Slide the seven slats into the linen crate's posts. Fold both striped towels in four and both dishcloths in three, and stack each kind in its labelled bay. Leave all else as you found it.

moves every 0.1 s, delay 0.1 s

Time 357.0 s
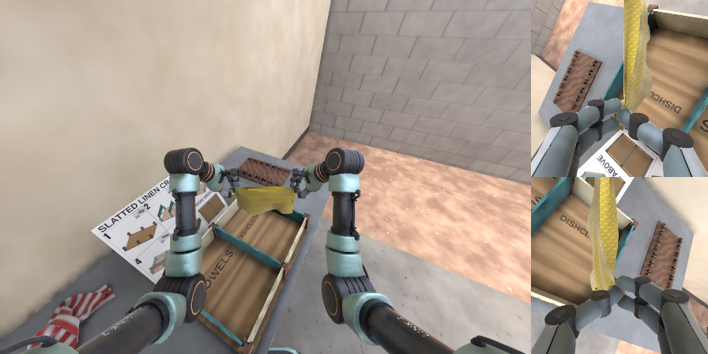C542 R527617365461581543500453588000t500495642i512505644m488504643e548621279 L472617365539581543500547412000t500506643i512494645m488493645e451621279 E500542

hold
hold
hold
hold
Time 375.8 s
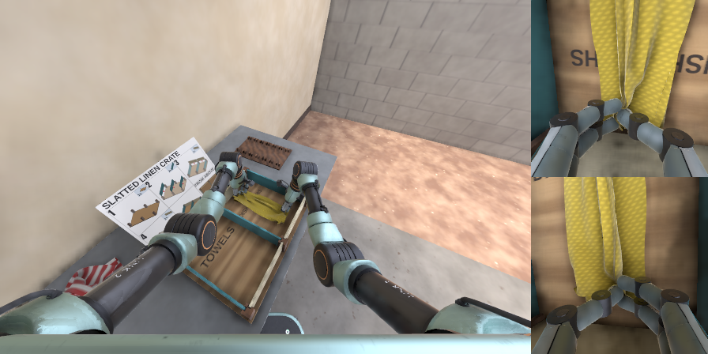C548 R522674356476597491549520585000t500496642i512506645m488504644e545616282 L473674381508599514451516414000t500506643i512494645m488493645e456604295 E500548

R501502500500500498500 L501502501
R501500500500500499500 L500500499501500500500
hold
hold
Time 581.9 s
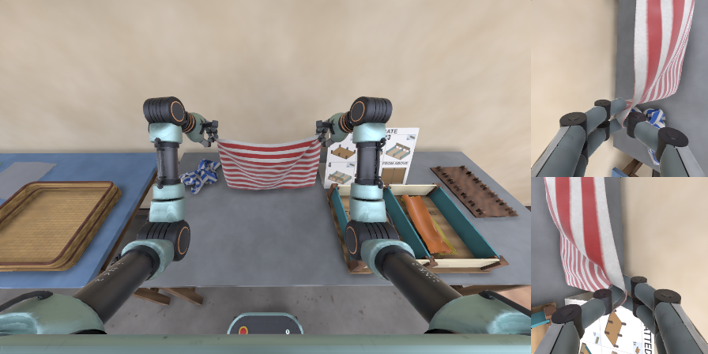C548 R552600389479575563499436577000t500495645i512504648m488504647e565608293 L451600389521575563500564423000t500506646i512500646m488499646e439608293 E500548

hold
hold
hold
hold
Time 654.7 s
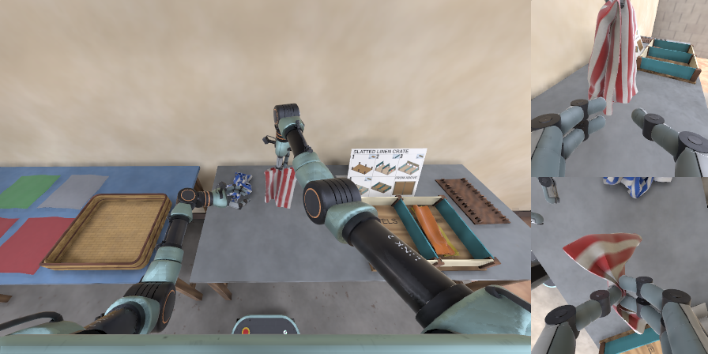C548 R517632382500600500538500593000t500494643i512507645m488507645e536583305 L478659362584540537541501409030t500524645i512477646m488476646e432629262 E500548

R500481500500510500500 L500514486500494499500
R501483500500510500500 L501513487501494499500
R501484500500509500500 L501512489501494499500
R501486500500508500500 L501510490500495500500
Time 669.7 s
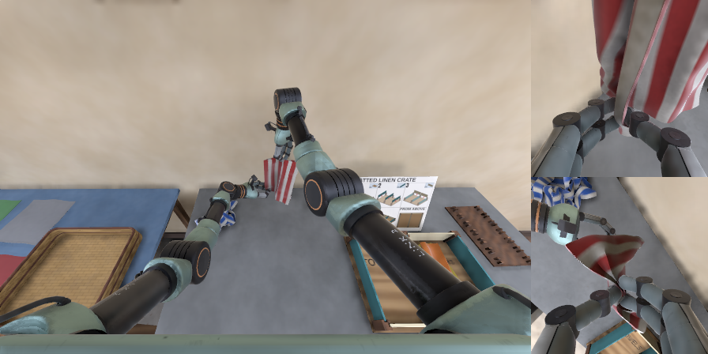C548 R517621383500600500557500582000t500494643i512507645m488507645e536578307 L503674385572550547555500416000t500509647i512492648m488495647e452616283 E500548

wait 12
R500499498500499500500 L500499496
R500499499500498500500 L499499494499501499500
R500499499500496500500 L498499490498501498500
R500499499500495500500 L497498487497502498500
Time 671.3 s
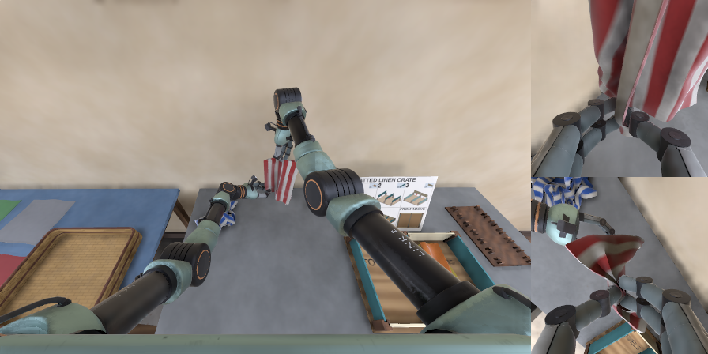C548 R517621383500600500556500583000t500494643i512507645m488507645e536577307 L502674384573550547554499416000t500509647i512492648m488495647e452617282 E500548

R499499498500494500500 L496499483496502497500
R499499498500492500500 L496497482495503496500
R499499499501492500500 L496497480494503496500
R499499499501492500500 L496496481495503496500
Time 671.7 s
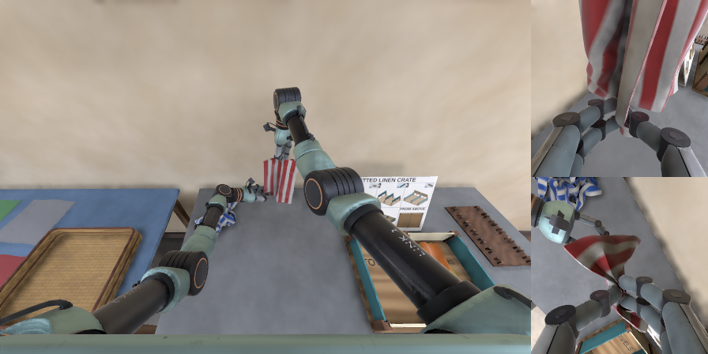C548 R516621383500600500548500588000t500494643i512507645m488507645e536577307 L501674378576549542552492415000t500509647i512492648m488495647e450621277 E500548

R499499499500492500500 L497497481495503496500t500468479
R500499499500492500500 L497497481495503496500i500523487
R500499499500492500500 L498496481495503496500
R500499498500491500500 L498496480494503496500
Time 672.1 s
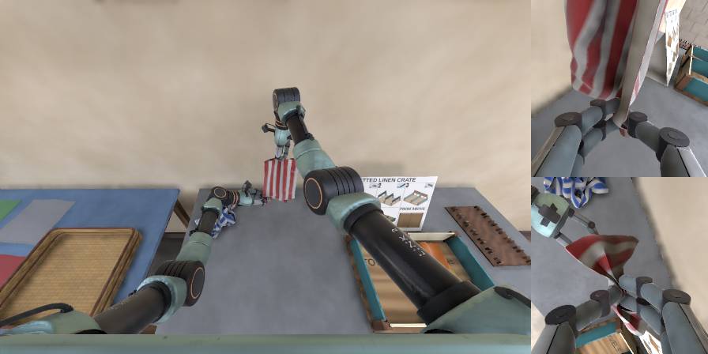C548 R516621383500600500538500593000t500494643i512507645m488507645e536577307 L500672370580548535548483414000t500507646i512495647m488496647e448624273 E500548

R500498498500492500500 L499494482494503496500
R500499498500492500500 L499495481494502496500
R500499499500493500500 L500494481494502496500
R500498499501494500500 L500493481494502496500
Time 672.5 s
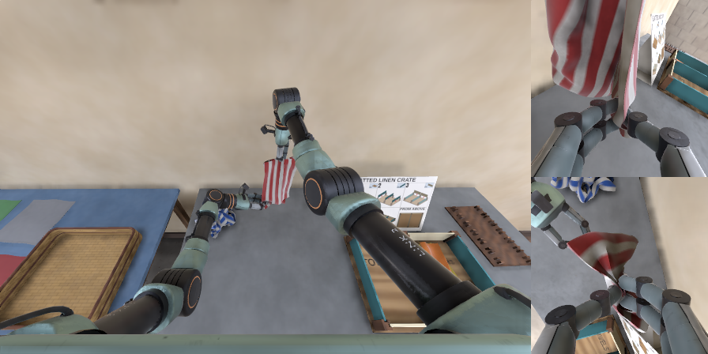C548 R516621383500600500526500597000t500494643i512507645m488507645e536577307 L499670362584546528543473414000t500507646i512495647m488496647e447626268 E500548

R501498499501495500500 L500491482493502497500
R501499498500495500500 L500490481493502497500
R501499499500494500500 L500488481493503497500
R500498499500494500500 L500487482493503496500
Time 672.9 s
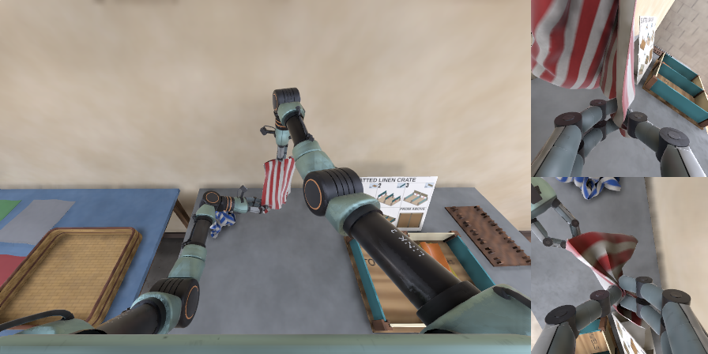C548 R516621383500600500518500598000t500494643i512507645m488507645e536577307 L499667355587544522540462416000t500507646i512495647m488496647e446628263 E500548

R500498499500494500500 L500485482493502496500
R500498499500495500500 L500484481493502496500
R500499499500495500500 L500483481493502497500
R501499499500495500500 L500483482493502497500
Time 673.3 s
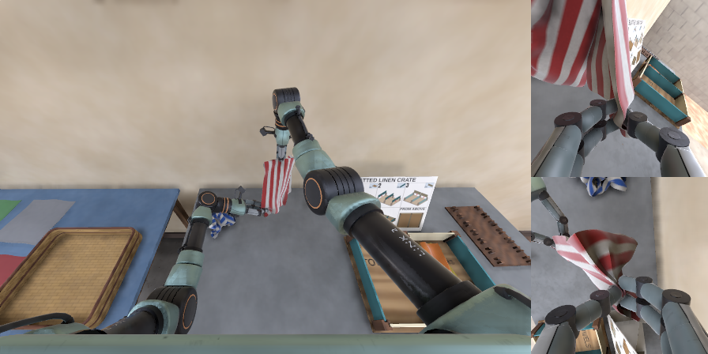C548 R516621383500600500509500600000t500494643i512507645m488507645e536576307 L499661347590541514535452420000t500506646i512495647m488496647e445630259 E500548

R501499499501495500500 L501484485494502497500
R501498499501496500500 L501486487495502497500
R500499498500497500500 L500490489496501498500
R500498499500498500500 L499493492497501499500
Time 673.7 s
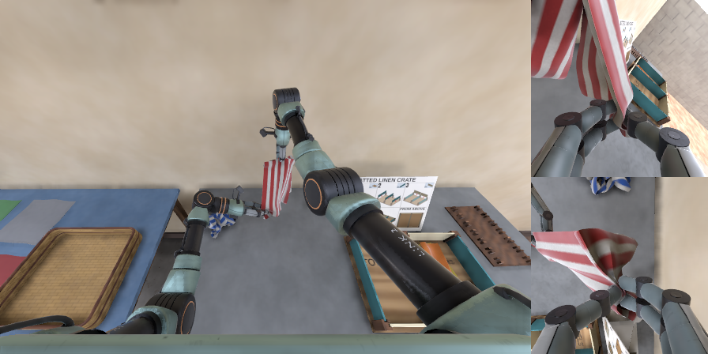C548 R516621383500600500502500600000t500494643i512507645m488507645e536577307 L499654341592539509531443424000t500506646i512495647m488496647e445631256 E500548

hold
hold
R501499499
hold
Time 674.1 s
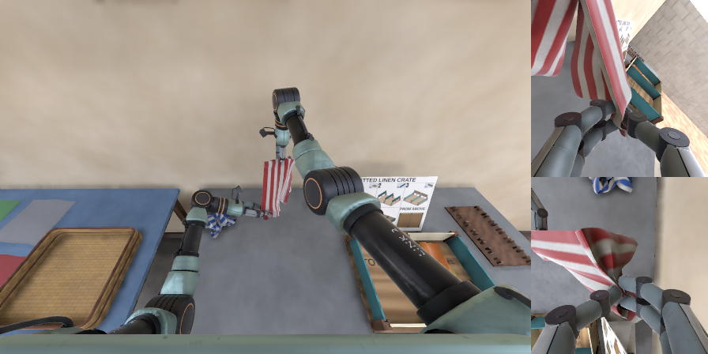C548 R516621383500600500500500600000t500494643i512507645m488507645e536577307 L499652339592538507530441425000t500506646i512495647m488496646e445631256 E500548

hold
hold
hold
hold
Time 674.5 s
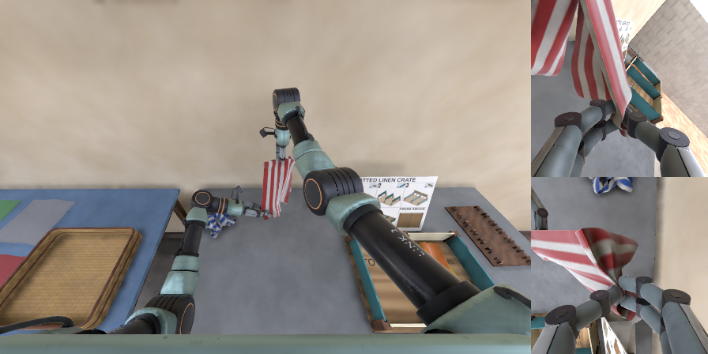C548 R516621383500600500500500600000t500494643i512507645m488507645e536577307 L499652339592538507530441425000t500506646i512495647m488496646e445631256 E500548

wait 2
R500498499500501500500 L500496496499500499500
R500498499500502500500 L500492493498500499500
R501499499501504500500 L499487490496501499500
R501499498501506500500 L498482487494501498500
R501499498501507500500 L498480487493501497500
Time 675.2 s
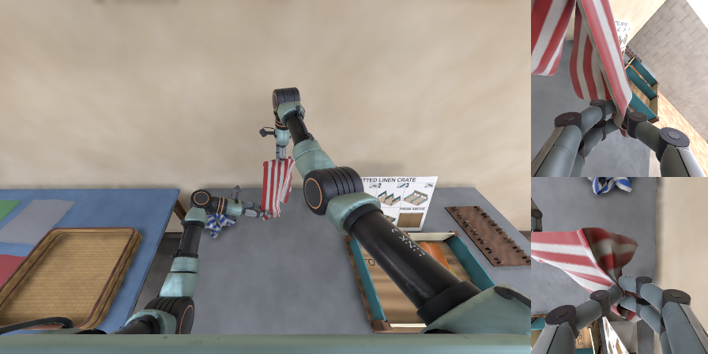C548 R516621383500600500503500600000t500494643i512507645m488507645e536577307 L499649337593537505529438427000t500506646i512495647m488496646e444631254 E500548

R500498499501507500500 L498480487493502497500
R500498499501507500500 L499479489493501498500
R501498499500507500500 L499478490493500499500
R501498498500507500500 L499477490494500500500
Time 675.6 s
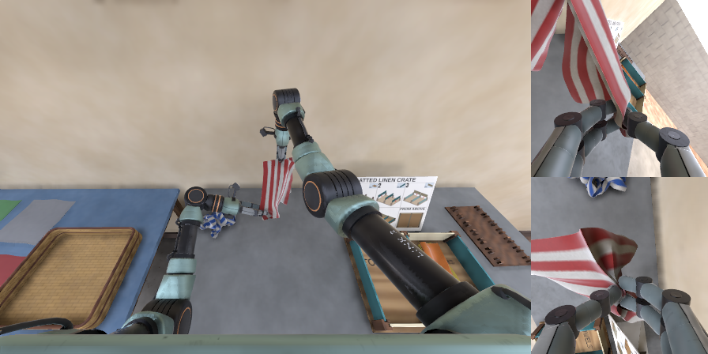C548 R516621382500600500512500599000t500494643i512507645m488507645e536578307 L498641333594534501526430434000t500506645i512495647m488496646e443632253 E500548

R501498498501506500500 L499477491494501500500m500523487
R501499499501505500500 L499481493495501500500
R501499500 L499486495497500500500
R501498500501502500500 L500493496
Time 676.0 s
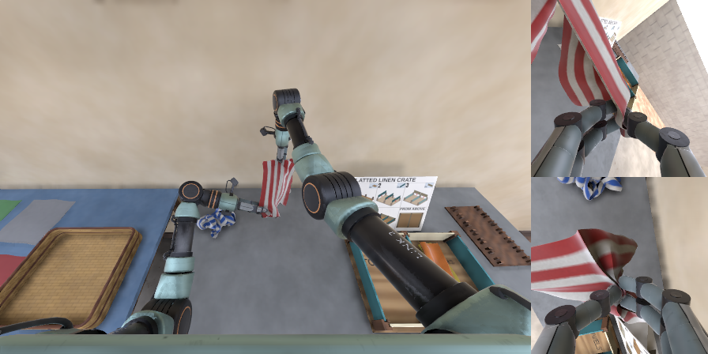C548 R516621382500600500520500598000t500494643i512507645m488507645e535579306 L498632330594534498526424440000t500506645i512495647m488496646e443631254 E500548

hold
L500499497500501499500t500471481
hold
hold
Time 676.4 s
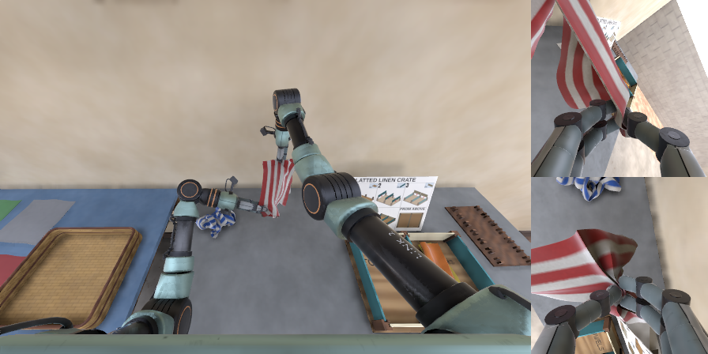C548 R516621381500600500522500598000t500494643i512507645m488507645e535580306 L498630329594534497526423442000t500506645i512495647m488496646e443631254 E500548

hold
R501500501 L500500498
R501504501e501503501 L500504498e500505500
R501510500e501509501 L500510498e500512500
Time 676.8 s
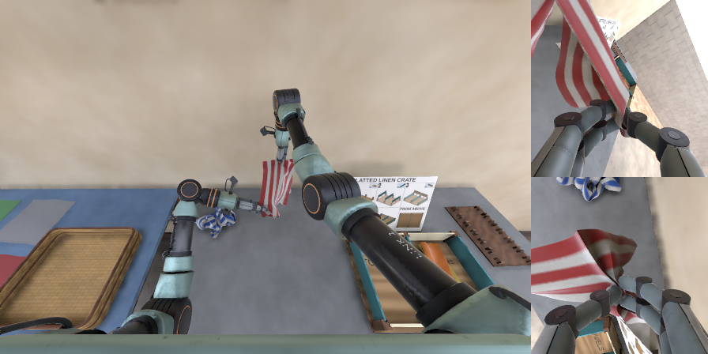C548 R516621381500600500522500598000t500494643i512507645m488507645e535580306 L498630329594534497526423442000t500506645i512495647m488496646e443631254 E500548

R502516500e501516501 L500517498e500518499
R502521501e501519501 L500522498e500520499
R501525501e501521500 L500526498e500522498
R501523500e501521500 L500524497e500521498
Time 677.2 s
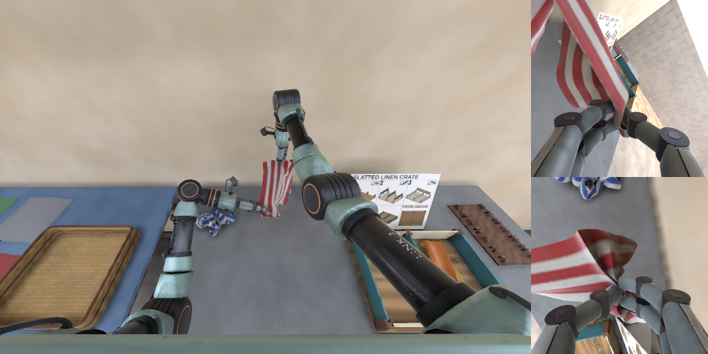C548 R516622382500600500522500598000t500494643i512507645m488507645e536580306 L498631329594534497526423442000t500506645i512495647m488496646e443631254 E500548

R501519500e501519501 L500520497e500521499
R501518500e501519501 L500519497e500521500
R501519501e501518501 L500519498e500521500
R501520501e501519501 L500521498e500521499
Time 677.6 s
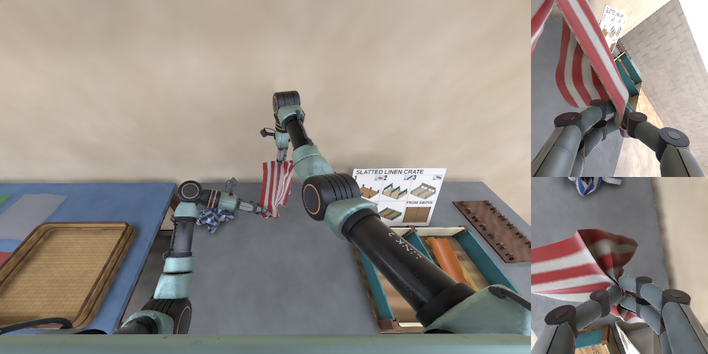C548 R516623382500600500522500598000t500494643i512507645m488507645e535580306 L498632329594534497526423442000t500506645i512495647m488496646e443631254 E500548

R502518501e501519501 L500519498e500521500
R502519500e501520501 L500520498e500521500
R501519500e501519501 L500520498e500521499
R501519500e501519501 L500520497e500521499
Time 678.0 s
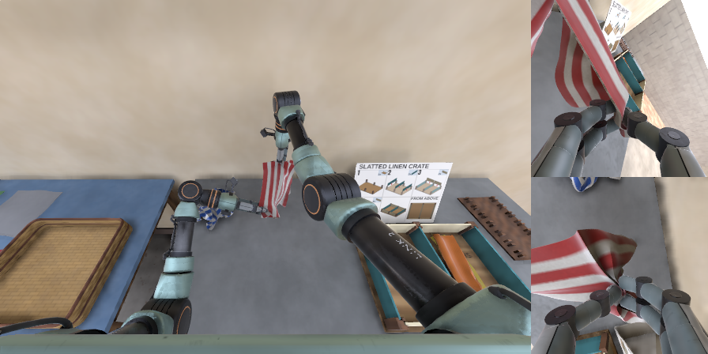C548 R516623382500600500522500598000t500494643i512507645m488507645e536580306 L498632329594534497526423442000t500506645i512495647m488496646e443631254 E500548

R501518501e501518501 L500519497e500521499
R501519501e501519501 L500519498e500521500
R501519501e501519501 L500520498e500521500
R501519500e501519501 L500520498e500521499
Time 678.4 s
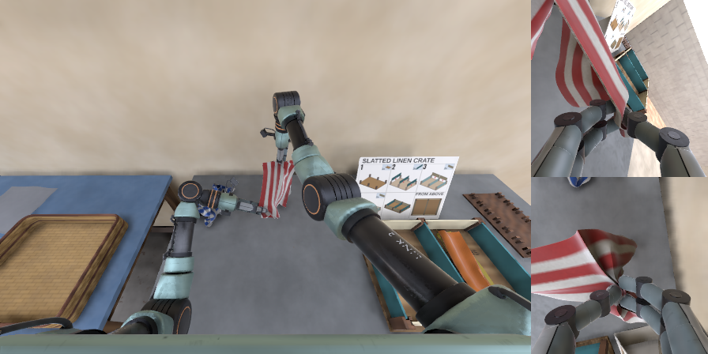C548 R516623382500600500522500598000t500494643i512507645m488507645e535581306 L498632329594534497526423442000t500506645i512495647m488496646e443633254 E500548

R501518500e501519501 L500519498e500521499
R501514501e501517502 L500514498e500520501
R501508501e501512502 L500509497e500516501
hold
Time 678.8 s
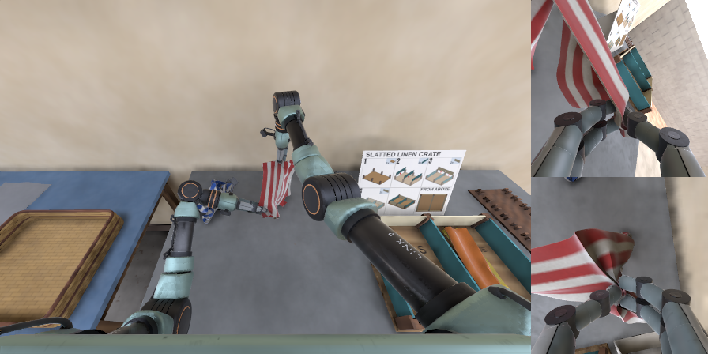C548 R516623381500600500522500598000t500494643i512507645m488507645e535581306 L498632330594534497526423442000t500506645i512495647m488496646e443633254 E500548

hold
hold
hold
hold
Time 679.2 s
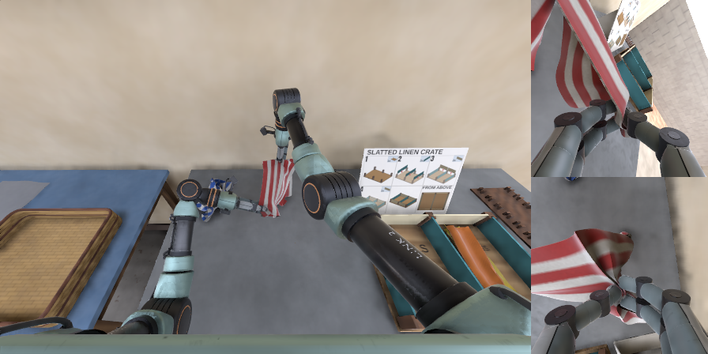C548 R516621382500600500522500598000t500494643i512507645m488507645e535579306 L498630329594534497526423442000t500506645i512495647m488496646e443631255 E500548

hold
B493502500
B479505500
B463509499
L499497493 B453511499
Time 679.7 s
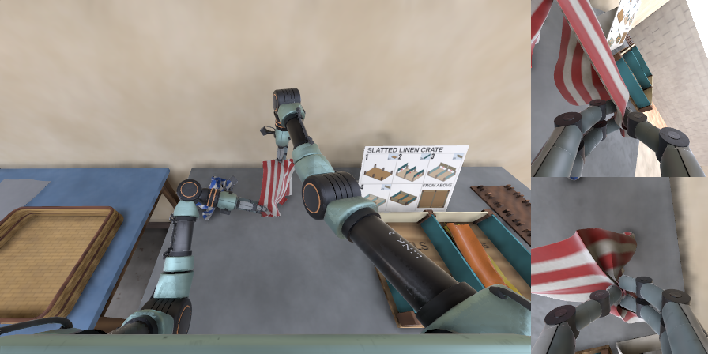C548 R515622381499600499522501598000t500494643i512507645m488507645e535579306 L497631328594534497526423442000t500506645i512495647m488496646e443631254 E500548

B452511499
R501499500 B458509499
L501501502500500500500 B473506499
hold
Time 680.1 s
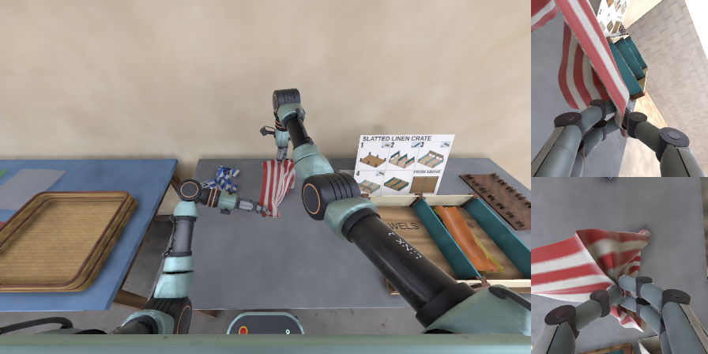C548 R516620382500600500522500598000t500494643i512507645m488507645e536580310 L498630330594534497526423441000t500506645i512495647m488496646e444632258 E500548

hold
hold
hold
hold
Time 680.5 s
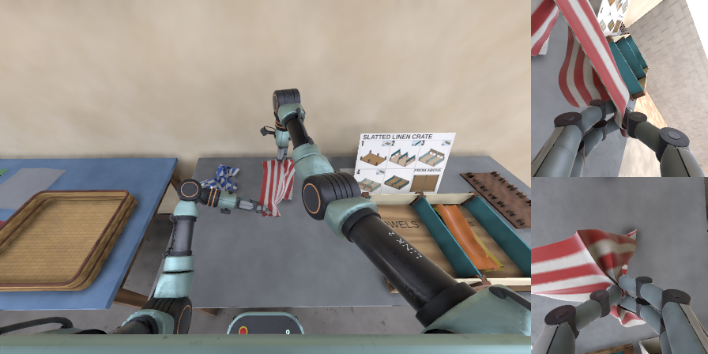C548 R516622381500600500522500598000t500494643i512507645m488507645e535580305 L498630329594534497526423442000t500506645i512495647m488496646e443631254 E500548

hold
hold
hold
hold
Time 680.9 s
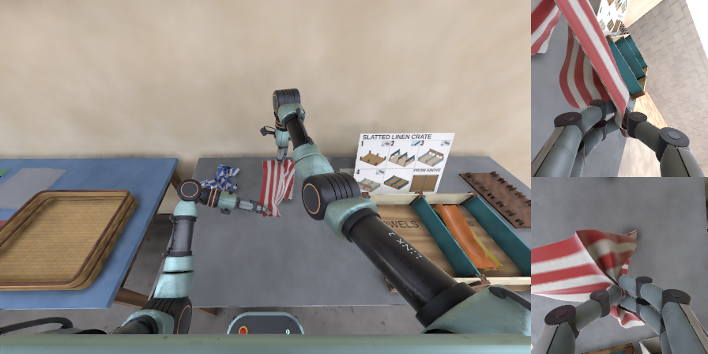C548 R516621381500600500522500598000t500494643i512507645m488507645e535580306 L498630329594534497526423442000t500506645i512495647m488496646e443631255 E500548

hold
R500499498500500500500 L500499498500500500500
R500501499
R501505500
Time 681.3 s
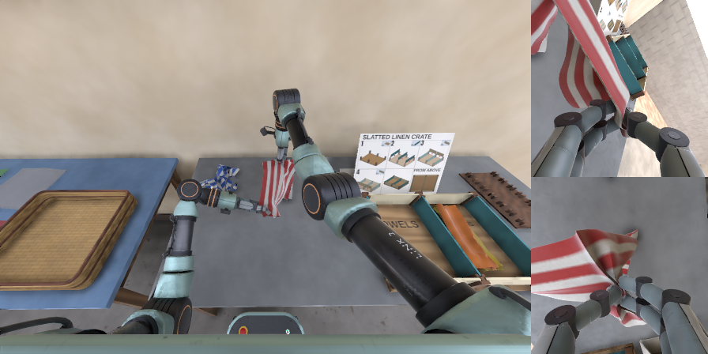C548 R515621381500600499521501598000t500494643i512507645m488507645e535580306 L498630330594534497526423442000t500506645i512495647m488496646e443631255 E500548

R502511501 L501500500
R502519501
R502526501 L501500500
R502529501 L501500500
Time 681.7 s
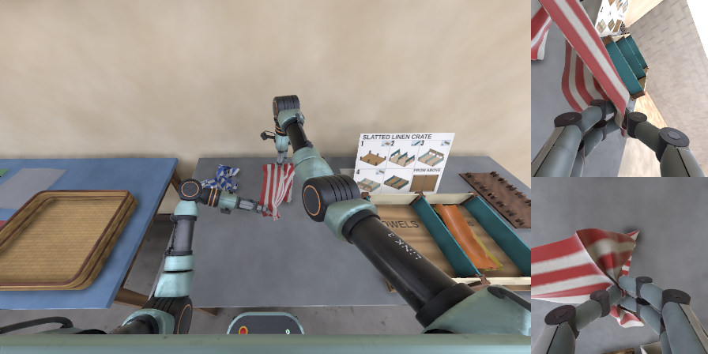C548 R516627381499600499521501598000t500494643i512507645m488507645e536581306 L498630330594534497526423442000t500506645i512495647m488496646e443631255 E500548

R502529502 L502499500
R503529502 L502499500
R503528502 L501499500
R503523502 L501499500i500524486
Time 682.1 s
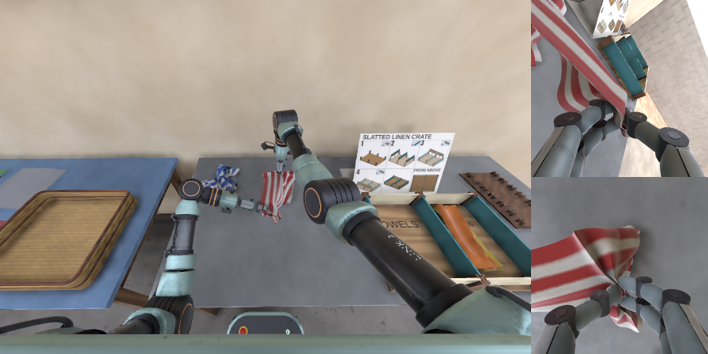C548 R516640382499600499521501598000t500494643i512507645m488507645e537583306 L498631331594534497527423442000t500506645i512494647m488496646e444631255 E500548

R502515502
R502507502502501499500 L500498498
hold
hold
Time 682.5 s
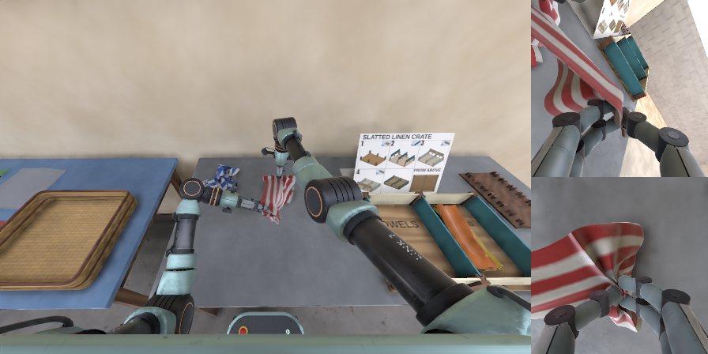C548 R516645382500600499522501598000t500493643i512506645m488506645e537582306 L499631331594535497527423443000t500505645i512492648m488496646e444631256 E500548

hold
B496501500
B485504500
R502500500 B469508500
B456511500
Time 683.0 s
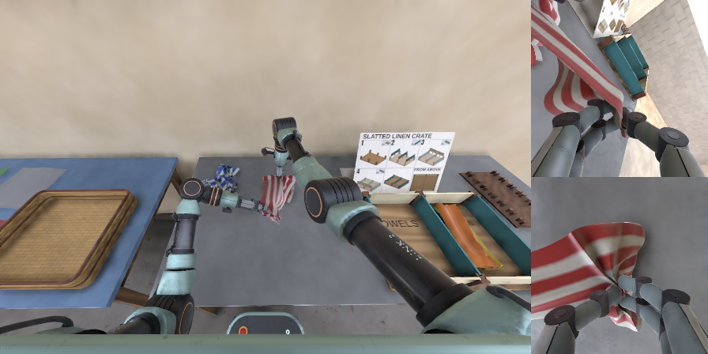C548 R516645381500600499522501598000t500493643i512506645m488506645e537582304 L498632331594535497527422443000t500505645i512492648m488496646e444631254 E500548

B448513500
Li500527485 B445514500
B452513500
B462510500
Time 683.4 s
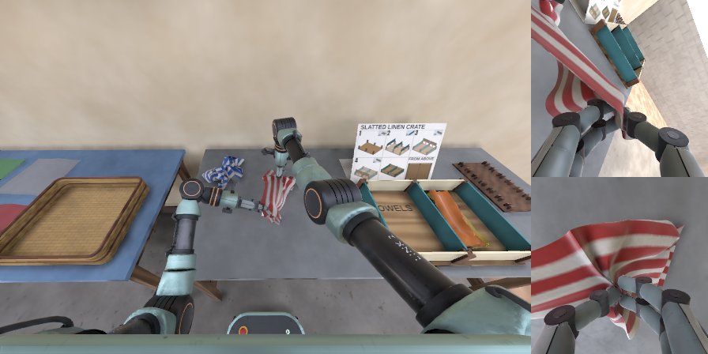C548 R516645382500600499522501598000t500493643i512506645m488506645e537583307 L499631331594535497527423442000t500505645i512492648m488496646e444631257 E500548

B478506500
hold
hold
hold
